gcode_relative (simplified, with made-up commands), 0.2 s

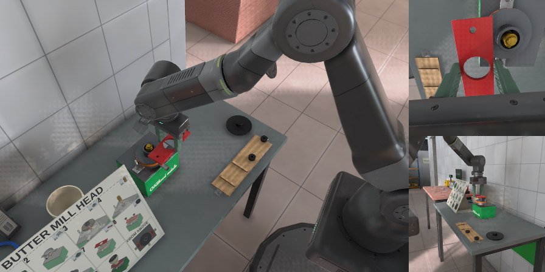R 614 63 175, -1 0 -100, 100 -7 -1, 47. Base. Camera 283 482 868, 29 -55 -78, -87 -50 3

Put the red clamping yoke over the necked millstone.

G91 G1 X30.7 Y16.7 Z11.7 A-0.6 B-0.1 C-2.8 S28.2
